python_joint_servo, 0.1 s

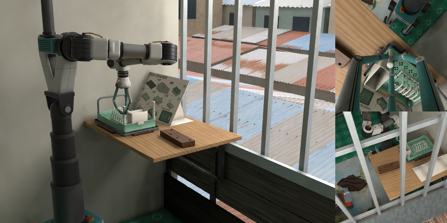R joints 84 34 -104 134 74 -79 11, 382 5 134, 0 0 -100, 0 100 0, 8, tips 0 -13 197, 8 5 197, -7 6 197. Torso joints 437. Base. Camera -1052 -1757 751, 69 68 -26, 70 -71 0
arm.servo_j([1.472, 0.594, -1.815, 2.334, 1.290, -1.387, 0.200])
arm.gripper.move(0.008)
arm.move_thumb(0.000, -0.013, 0.197)
arm.move_index(0.008, 0.005, 0.197)
arm.move_middle(-0.007, 0.006, 0.197)
torso.move(0.437)
base.move(0.000, 0.000, 0.000)

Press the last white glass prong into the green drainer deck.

arm.servo_j([1.465, 0.597, -1.822, 2.335, 1.278, -1.383, 0.201])
arm.gripper.move(0.010)
arm.move_thumb(0.000, -0.015, 0.197)
arm.move_index(0.009, 0.005, 0.197)
arm.move_middle(-0.008, 0.006, 0.197)
